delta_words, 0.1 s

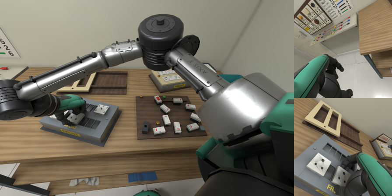R -246 375 268, 0 100 0, 23 0 97, 41, tips 15 19 124, 24 75 125, 6 75 125, -10 42 56, -22 42 51. L -634 240 -91, 0 100 0, 57 0 -82, 33, tips 15 -13 124, 15 -80 126, 6 -43 74, -10 -40 66, -21 -39 60. Base. Head -35 37. Camera 435, 6 68 73, 100 -8 0

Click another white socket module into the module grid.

R right 0 close 15t500505499i500497500m500498500r500499500l500500500 L right 0 open 1t500500500i500499500m500500501r500500501l500500501 B500500500
